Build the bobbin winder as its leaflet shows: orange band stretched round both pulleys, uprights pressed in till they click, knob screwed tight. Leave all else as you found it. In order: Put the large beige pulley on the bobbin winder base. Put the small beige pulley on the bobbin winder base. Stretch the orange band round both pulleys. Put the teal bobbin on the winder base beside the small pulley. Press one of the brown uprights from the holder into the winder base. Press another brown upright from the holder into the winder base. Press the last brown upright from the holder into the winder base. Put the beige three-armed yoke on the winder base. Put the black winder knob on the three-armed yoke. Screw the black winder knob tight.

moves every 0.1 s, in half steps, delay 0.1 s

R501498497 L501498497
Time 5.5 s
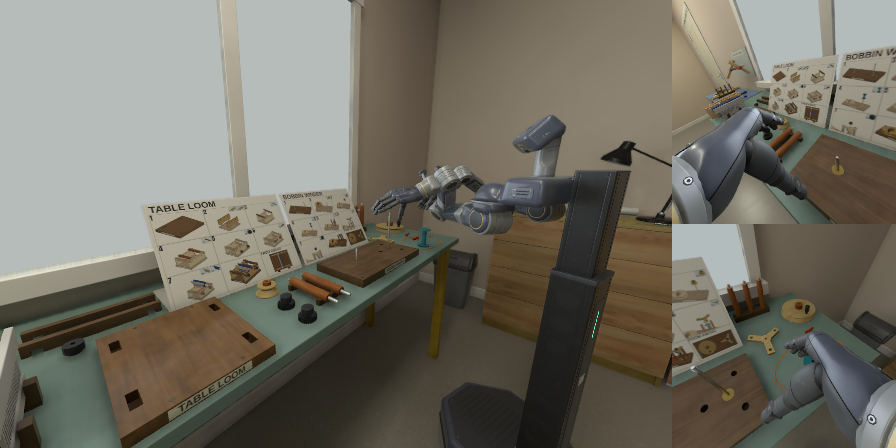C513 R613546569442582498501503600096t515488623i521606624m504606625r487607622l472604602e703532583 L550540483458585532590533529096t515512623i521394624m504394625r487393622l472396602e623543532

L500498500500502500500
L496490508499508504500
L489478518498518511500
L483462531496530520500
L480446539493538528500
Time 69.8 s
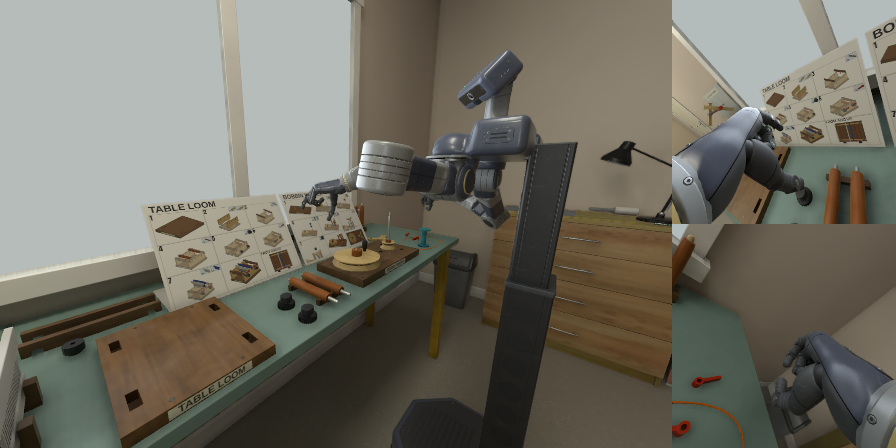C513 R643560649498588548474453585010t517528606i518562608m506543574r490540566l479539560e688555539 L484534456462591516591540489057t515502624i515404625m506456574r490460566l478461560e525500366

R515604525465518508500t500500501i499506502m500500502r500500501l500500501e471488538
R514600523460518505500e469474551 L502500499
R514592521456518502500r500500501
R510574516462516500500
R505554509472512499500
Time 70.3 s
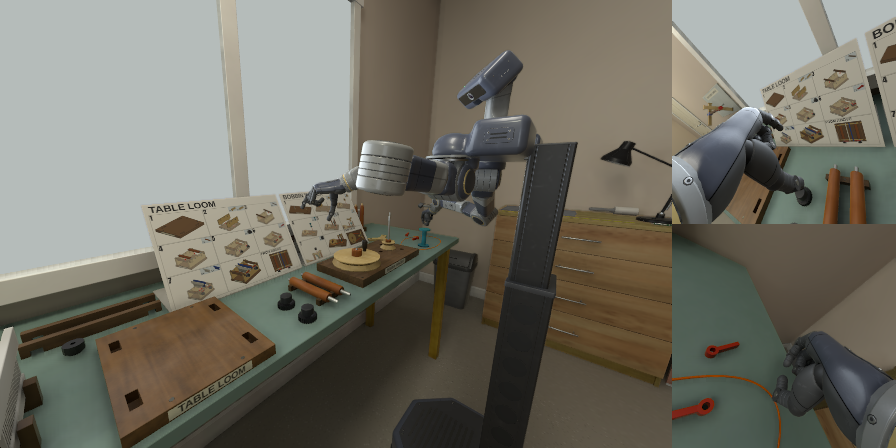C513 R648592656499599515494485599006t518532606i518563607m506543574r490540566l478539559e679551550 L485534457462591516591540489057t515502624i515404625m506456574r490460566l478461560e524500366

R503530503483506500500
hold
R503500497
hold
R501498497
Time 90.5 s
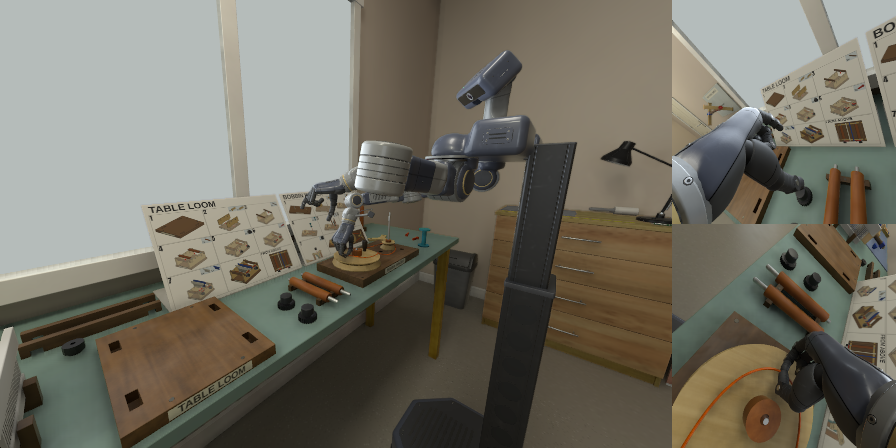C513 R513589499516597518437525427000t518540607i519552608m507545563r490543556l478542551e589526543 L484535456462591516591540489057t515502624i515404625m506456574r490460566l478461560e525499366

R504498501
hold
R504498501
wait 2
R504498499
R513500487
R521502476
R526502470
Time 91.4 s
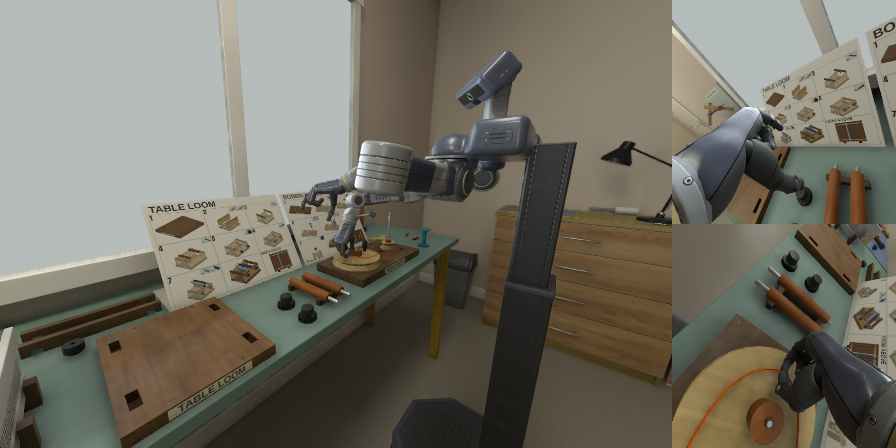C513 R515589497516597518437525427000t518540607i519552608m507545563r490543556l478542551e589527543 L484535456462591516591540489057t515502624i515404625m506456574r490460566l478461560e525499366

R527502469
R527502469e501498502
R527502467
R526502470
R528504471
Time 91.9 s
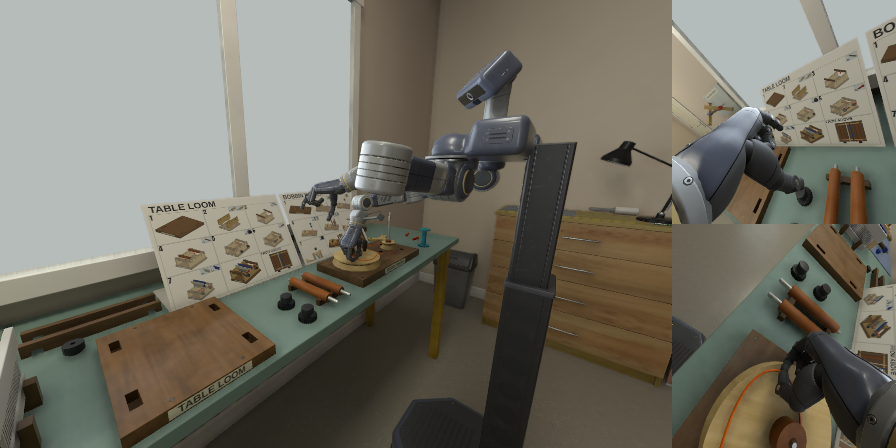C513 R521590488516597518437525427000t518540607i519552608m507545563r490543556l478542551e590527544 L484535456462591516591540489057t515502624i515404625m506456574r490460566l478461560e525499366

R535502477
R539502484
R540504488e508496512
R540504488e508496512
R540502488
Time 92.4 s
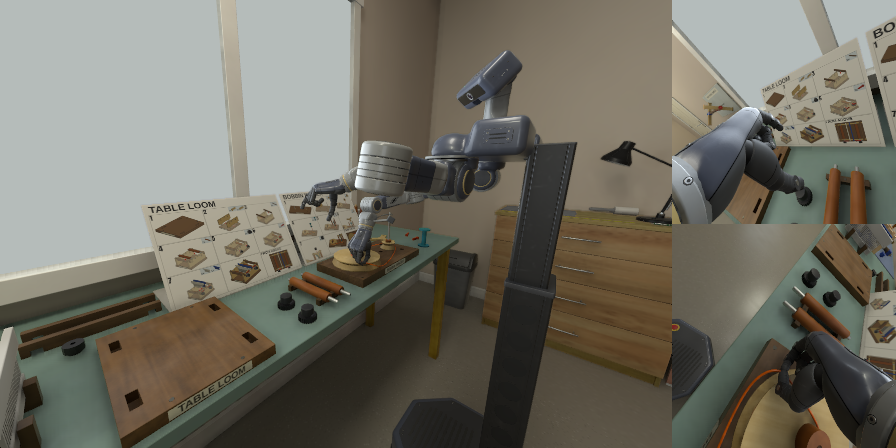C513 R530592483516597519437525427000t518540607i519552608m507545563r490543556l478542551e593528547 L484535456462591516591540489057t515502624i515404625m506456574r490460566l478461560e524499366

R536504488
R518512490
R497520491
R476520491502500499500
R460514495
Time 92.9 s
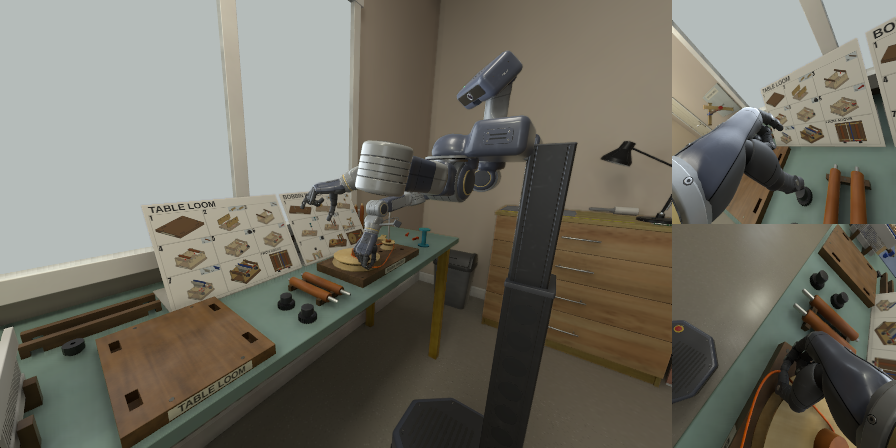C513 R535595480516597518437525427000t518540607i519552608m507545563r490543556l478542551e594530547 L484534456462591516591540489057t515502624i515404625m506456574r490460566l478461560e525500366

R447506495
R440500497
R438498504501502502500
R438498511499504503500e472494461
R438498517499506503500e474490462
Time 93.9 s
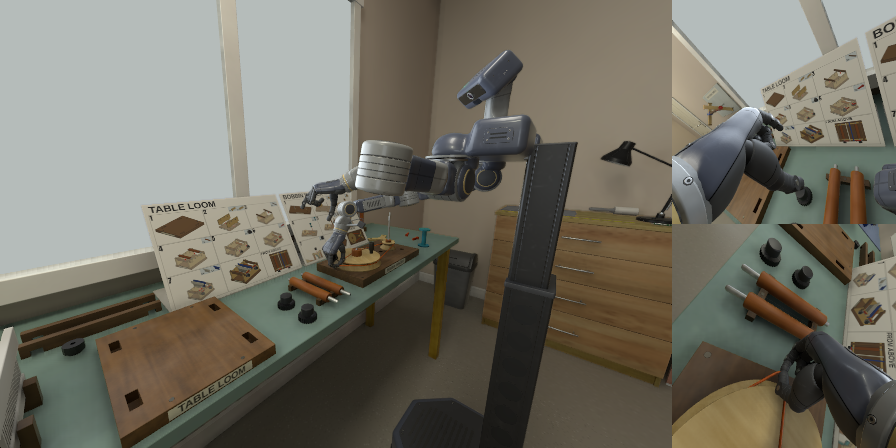C513 R504596487519597517426526437000t518540607i519551608m507545563r490543555l478542550e581528528 L484535456462591516591540489057t515502624i515404625m506456574r490460566l478461560e524499366

R461500558501546502500l500500501
R467500562500550500500e495488493
R474502566498552501500e499490503
R482502570499554503500l501500500e499492511
R489502573501554502500
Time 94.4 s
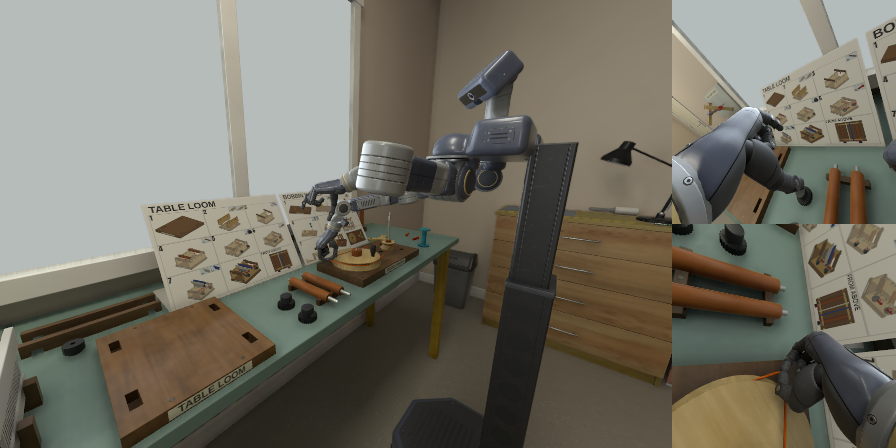C513 R494596503525597505406525479000t518539608i519551608m507545563r490543555l478542551e579526527 L485534456462591516591540489057t515502624i515404625m506456574r490460566l478461560e524500366

R498502575500554500500
R506502574500556500500
R514502571501556502500
R522502569501554502500
R530502568502554499500e519490536
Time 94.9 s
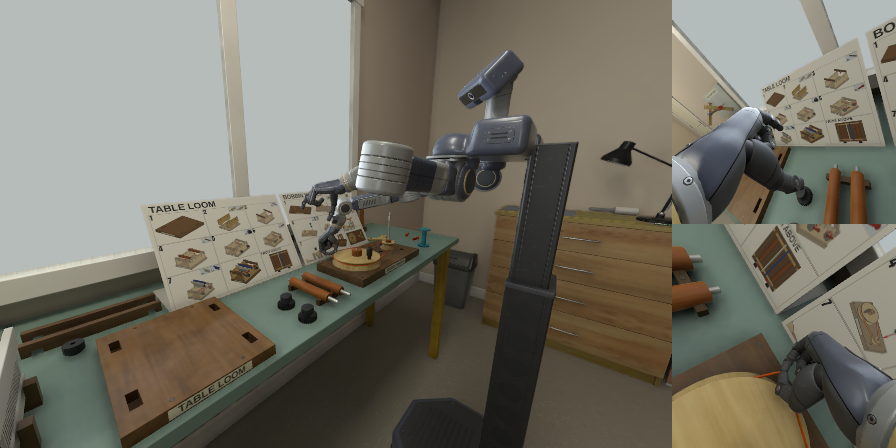C513 R495596521524597492407525528000t518539608i519551609m507545563r490543555l478542551e582524533 L484535456462591516591540489057t515502624i515404625m506456574r490460566l478461560e524499366

R537502563502552499500e524490538
R544502559500548500500e530494543
R550502553500544500500e532492544
R557500548503540501500
R561500540503532501500t504526480
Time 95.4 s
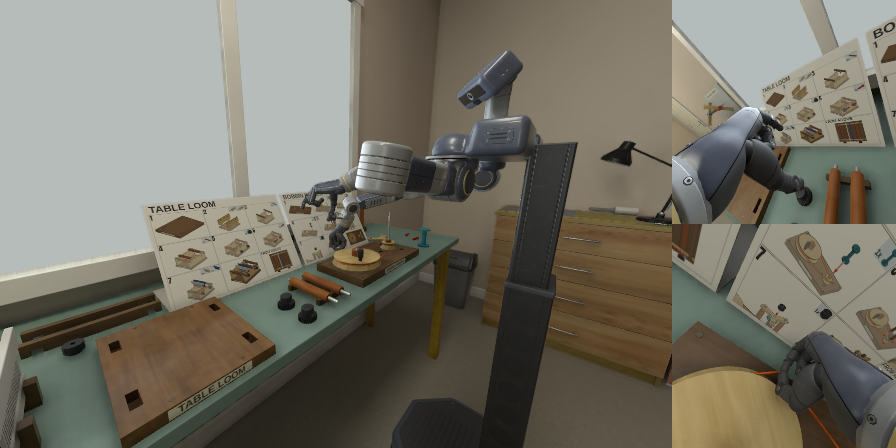C513 R506596536518597482429525566000t518540608i519551609m507545563r490543555l478542551e590522545 L484535456462591516591540489057t515502624i515404625m506456574r490460566l478461560e524500366

R565500535503524501500
R567500530503518501500
R570500525503512501500e550492542
R571500522505508502500e552490539
R571498522506506504500e553490537
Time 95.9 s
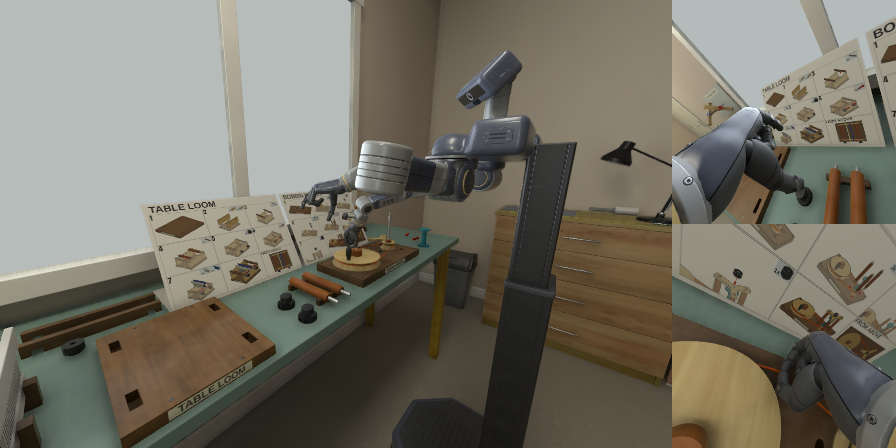C513 R522596544513597482442522578000t518540608i519551609m507545563r490543555l478542551e602521558 L484535456462591516591540489057t515502624i515404625m506456574r490460566l478461560e525499366

R570498520508504506500
R567498517510502505500
R560500515508502506500
R546500512506500506500
R527500505505500502500
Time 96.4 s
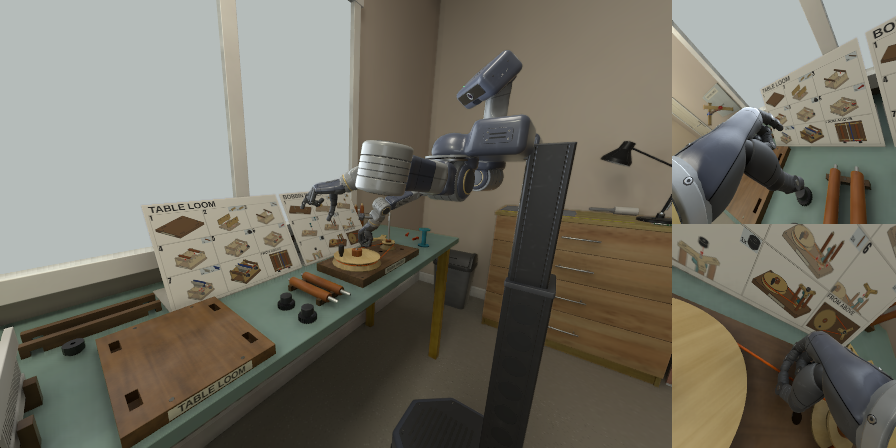C513 R538596549507599489443513581000t518540608i519551609m507545563r490543555l478542551e617519566 L484535456462591516591540489057t515502624i515404625m506456574r490460566l478461560e525499366

hold
R504500499500500500500
Re498494501
hold
hold
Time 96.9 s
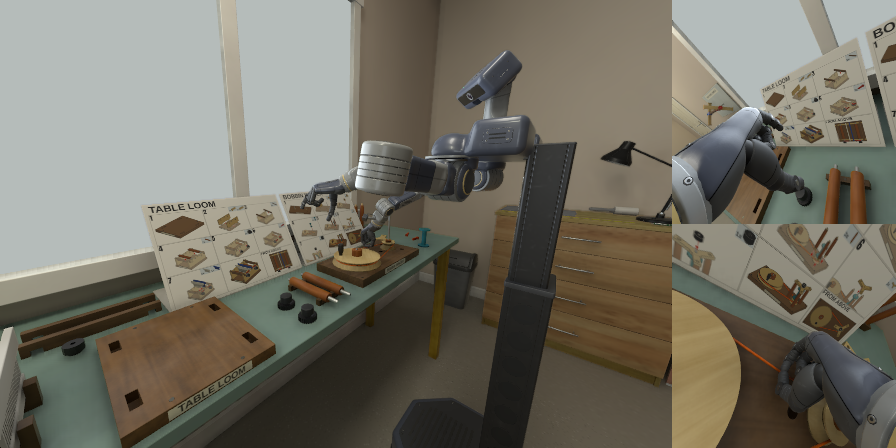C513 R541597549506599491443511581000t518540608i519551609m507545563r490543555l478542551e620518568 L484535456462591516591540489057t515502624i515404625m506456574r490460566l478461560e525500366

R502496499t504525480
R503494501t503518486i504485487m500500503r500499502l500499501
Rt501503495i501500495m500499506r500499504l501498506
Rt500491499i499512499m500499510r500498508l500499506
Rt500488501i498513500r500499505l501499507
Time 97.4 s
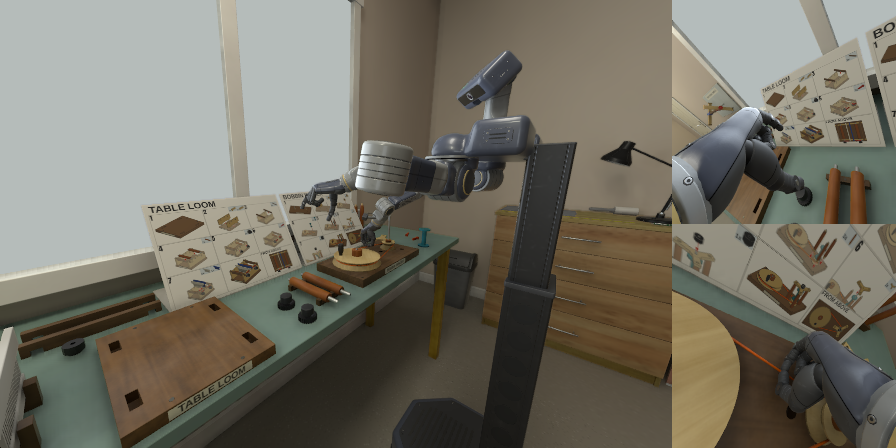C513 R541596550506599491443511581000t518540607i519552608m507544565r490542557l478540552e620518568 L484535456462591516591540489057t515502624i515404625m506456574r490460566l478461560e525500366

Rt499487502i497514501m500500506
Rt500495500i499505500r500500502
R502500499
Ri500498500r500500502
Rr500500502
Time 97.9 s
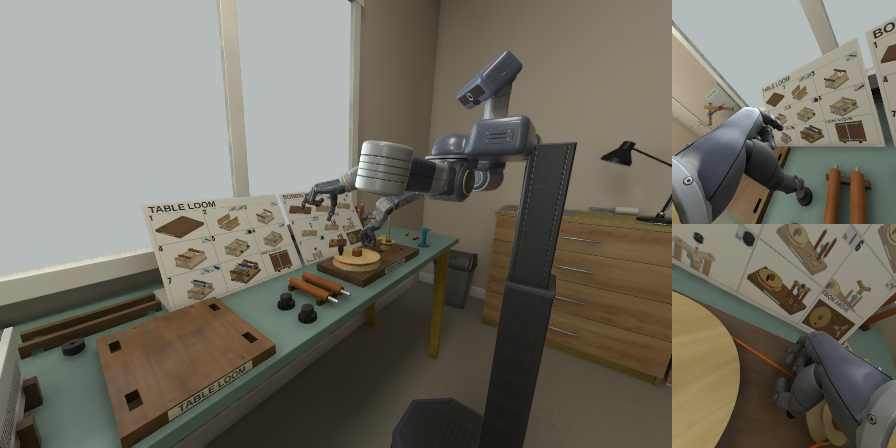C513 R541596550506599491443511581011t518529606i517566607m507544574r490541564l479539559e620518568 L484535456462591516591540489057t515502624i515404625m506456574r490460566l478461560e525500366

R502500499
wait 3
R501478502
R499458503
R499444504e504468505
R499436511t499496500i499505500e504460505
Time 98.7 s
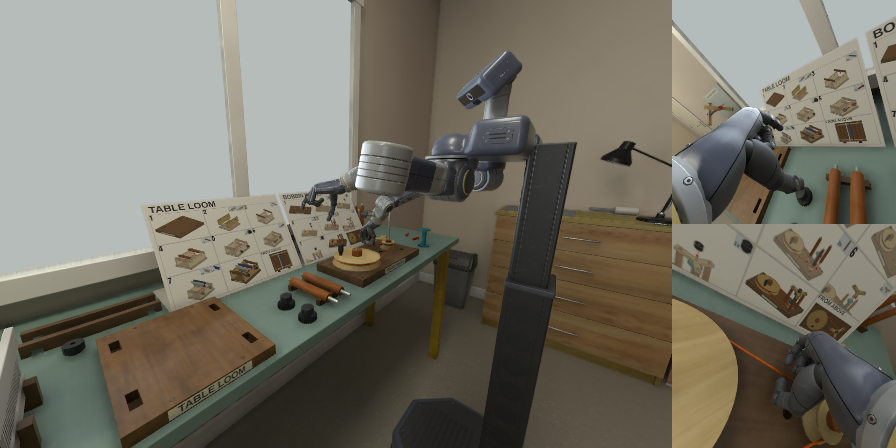C513 R540592550506599491443511581011t518529606i518565607m507544574r490541566l479539559e620516568 L484535456462591516591540489057t515502624i515404625m506456574r490460566l478461560e525500366

R504442535t498488502i498513500
R510450560t497484508i498520511
R524456583t498481515i498523518
R541464594501502502500t500482515e562478515
R555468593506506506500t501487510e577478514
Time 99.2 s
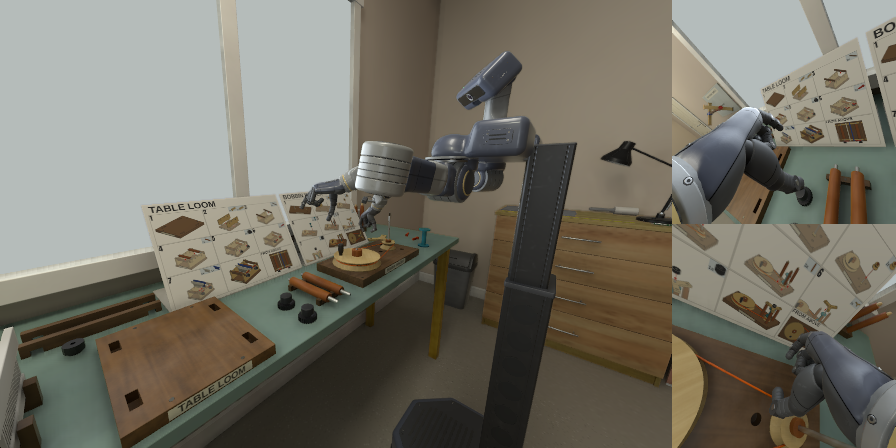C513 R542577562506599491443511581037t515513615i515586619m507544575r490541566l479539559e628508571 L484535456462591516591540489057t515502624i515404625m506456574r490460566l478461560e525500366

R565474585512512511500t501494503i500501501e582488510
R572480573522524520500t499498501e584494505
R577484562531532527500t499499500e580504500
R580488555531536529500e579518496
R581490550529538528500e569524493
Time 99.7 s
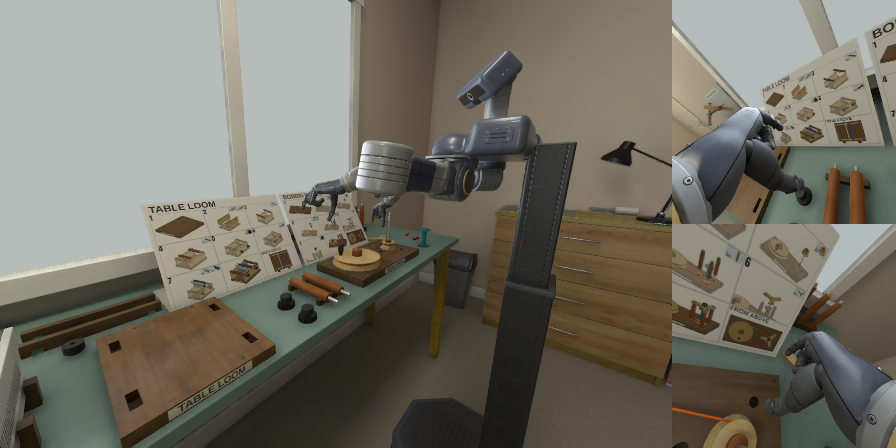C513 R560570586491599508458489590054t515500625i515594626m507544575r490541566l479539559e651504573 L484535456462591516591540489057t515502624i515404625m506456574r490460566l478461560e525499366

R587494550514540516500e556514491
R592492553496542501500e550500491
R596496551480542490500e538486489 Le498498501
R598500544469542483500e535476490
R603502534469538483500e536480488
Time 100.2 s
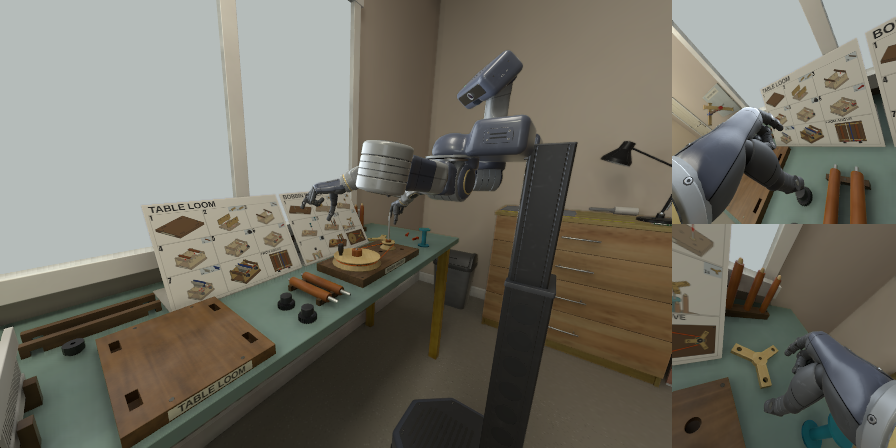C513 R584569601488598518496481598054t515500625i515594626m507544575r490541566l479539559e668506570 L484534456462591516591540489057t515502624i515404625m506456574r490460566l478461560e525499366

R607504527473532488500e547486482
R609510515485520493500
R609514503
R601516486499500498500e580500451
R588516478e572498452
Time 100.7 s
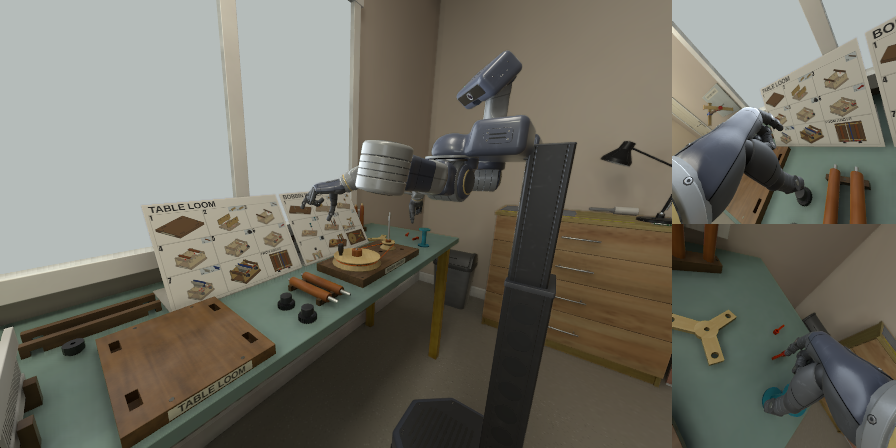C513 R614571606500600500519500598054t515500625i515594626m507544575r490541566l479539559e685503563 L484535457462591516591540489057t515502624i515404625m506456574r490460566l478461560e525499366

R564514478e550498462
R540512482
R519508487
hold
hold
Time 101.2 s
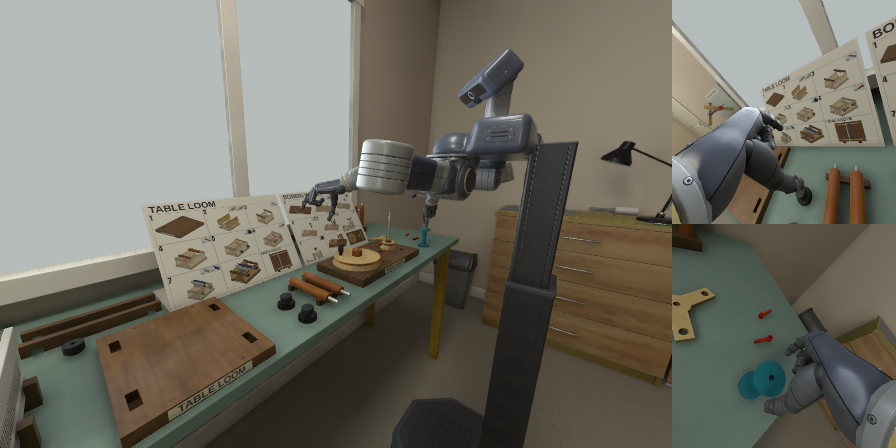C513 R629575602500600500519500598054t515500625i515594626m507544575r490541566l479539559e697503553 L485535456462591516591540489057t515502624i515404625m506456574r490460566l478461560e524499366

hold
hold
Rt500499500i501502500m499500504
Rt500495500i504506500m498503521
Rt500491499i506510499m498525542
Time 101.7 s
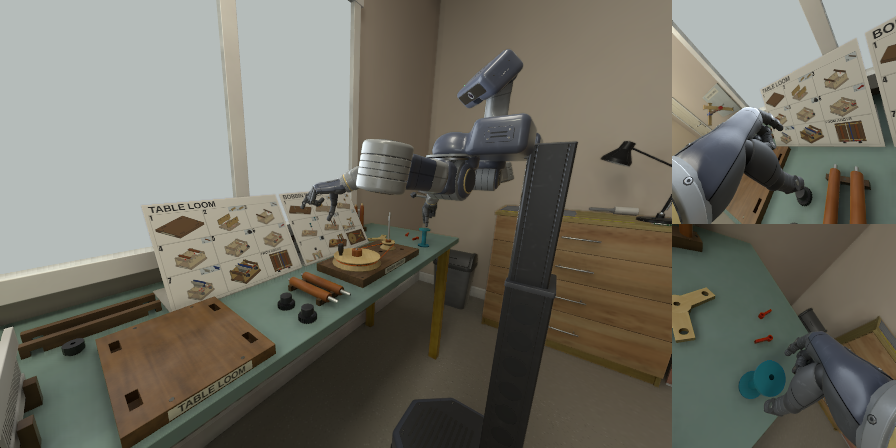C513 R629575602500600500519500598055t515499625i515594626m506543575r490541566l479539559e697503553 L485534456462591516591540489057t515502624i515404625m506456574r490460566l478461560e524499366

Rt500490499i507509499m500549544
Ri502506499m501557528
Ri503502499m501536508
Rm501519500
hold
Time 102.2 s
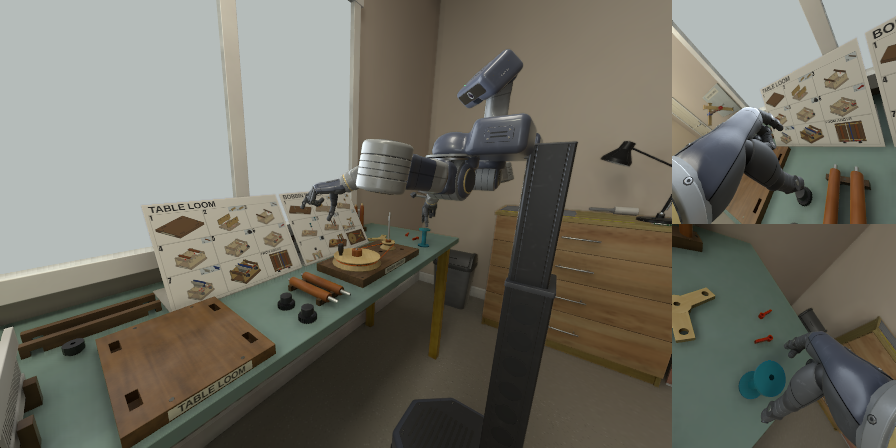C513 R629575602500600500519500598096t515488623i521605625m506599626r490541566l479539559e697503553 L484534456462591516591540489057t515502624i515404625m506456574r490460566l478461560e524499366

R502500499t500506501i501499500m500497500
R502506499t500509501i501492500m500492500
R502514499t500508501m500495500
R502522499501500502500t500506500m500495500
R502526499i500500499m500496500
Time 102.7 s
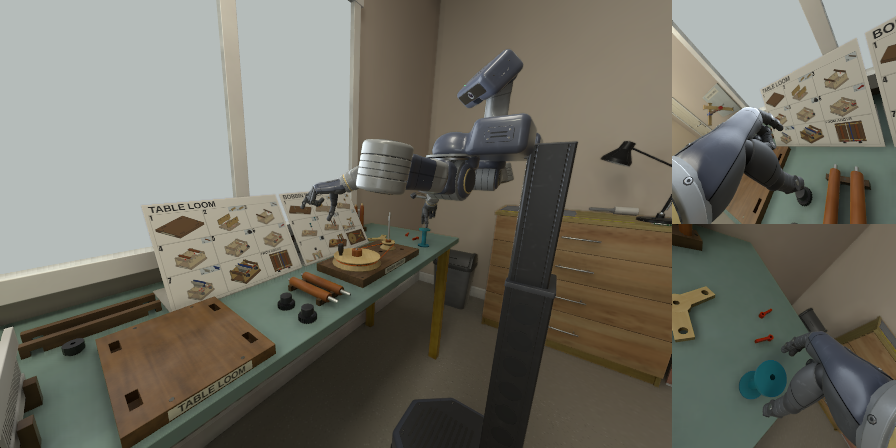C513 R629576602500600500519500598085t515496624i524594626m506598625r490541566l479539559e697504553 L484534456462591516591540489057t515502624i515404625m506456574r490460566l478461560e524499366

R501530497t500505501i500501500
R501532497t500501500e492514507
R501530497e497514503
R502522499500500500500t500501500i500499500m500497500e495512504
R502514499t500504500i500497500m500495500e495506504
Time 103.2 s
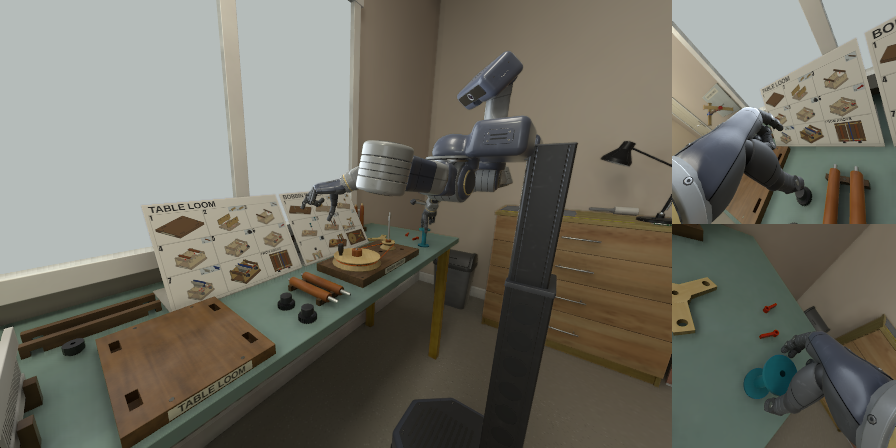C513 R629585602500600500519500598079t515501625i524595626m506594625r490541566l479539559e697509554 L484534456462591516591540489057t515502624i515404625m506456574r490460566l478461560e524499366

R501506497t500505500i500497500m500495500e500508500
Ri500497500m500495500e500502500
Rt500504500i500496500m500495500
Rt500504500m500495500
Rt500504500i500496500m500495500
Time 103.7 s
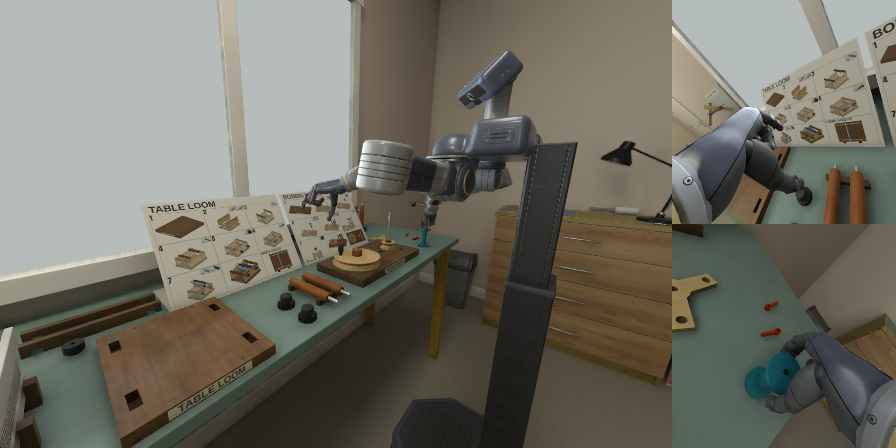C513 R629587602500600500519500598069t515506624i524590626m506587625r490541566l479539559e696510554 L485534456462591516591540489057t515502624i515404625m506456574r490460566l478461560e524499366

Rt500504500i500496500m500495500
Rt500504500m500495500
Rt500504500i500496500m500495500
Rt500504500i500496500m500495500
Rt500504500i500496500m500495500
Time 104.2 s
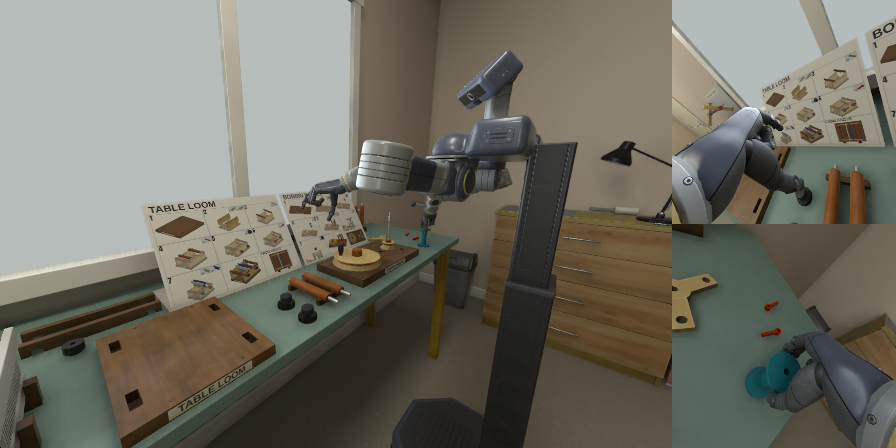C513 R629587602500600500519500598057t515511624i524585626m506580625r490541566l479539559e696510554 L484534456462591516591540489057t515502624i515404625m506456574r490460566l478461560e524499366

Rt500504500i500495500m500495500
Rt500499500m500495500
Ri500501500m500495500
Rt500503500i500499500m501500500
Rt500509499i500498499m500500499r500500499l500500499
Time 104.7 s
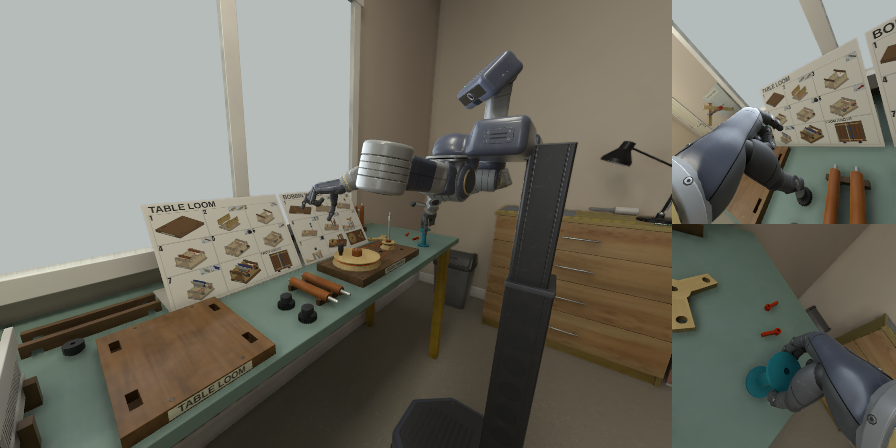C513 R629587602500600500519500598049t515512625i524580626m506572625r490541566l479539559e696510554 L484534456462591516591540489057t515502624i515404625m506456574r490460566l478461560e524499366

Rt501514498i499494499m500498498r500500497l500500497
Rm500496499
Ri499493500m500494499r500500497
Rt500509499r500500497l501501498
Rl501501498
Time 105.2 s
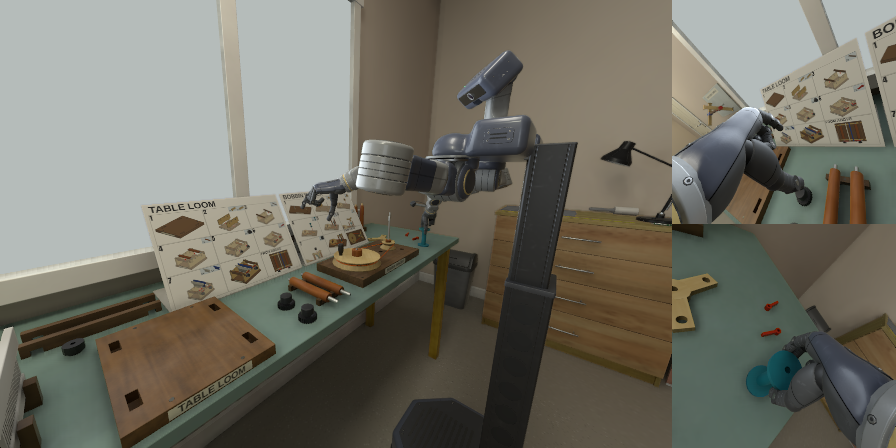C513 R629587602500600500519500598044t515517624i524580625m506573625r490541563l479540557e696510554 L484534456462591516591540489057t515502624i515404625m506456574r490460566l478461560e524499366

Rt500510499r500500497l501501498
Rl500500498
Rr500501497l500500498
hold
Rr500501498l500501498
R499492498
R499478498
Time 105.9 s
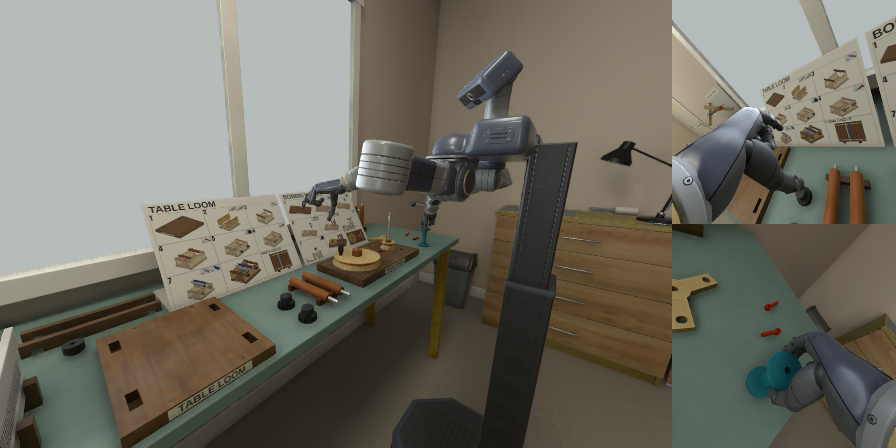C513 R629587602500600500519500598044t515517624i524579625m506572625r490541557l479541552e696510554 L484534456462591516591540489057t515502624i515404625m506456574r490460566l478461560e524499366

R499462498500496500500r499501499l500501499
R499454496500490500500
R495442491500478500500
R485424486500458500500e521442474
R476410481500446500500e526428464
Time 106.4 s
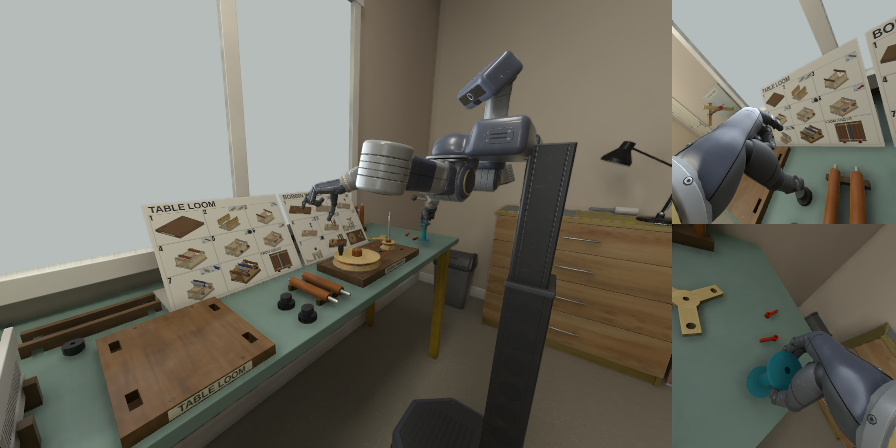C513 R628577601500600500510500600044t515517624i524579625m506572625r490542556l478542551e699504552 L484534457462591516591540489057t515502624i515404625m506456574r490460566l478461560e524499366

R469404477500440500500e519434464
R460406471500438500500e517460469
R453410470501436502500e514494480
R448416465499436503500e506504494
R445420462498436501500
